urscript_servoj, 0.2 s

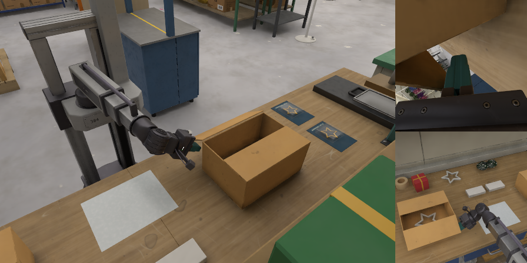R joints -5 75 75 55 -86 3, 600 197 74, 1 82 -57, 0 -57 -82, 0. Torso joints 560. Camera 1191 -216 750, -62 45 -64, 58 81 0
servoj([-0.0853, 0.075, 0.075, 0.9567, -1.4934, 0.0514])
rq_move(255)
set_torso([0.560])

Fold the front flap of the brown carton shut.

servoj([-0.0679, 0.070, 0.070, 1.1124, -1.4998, 0.0280])
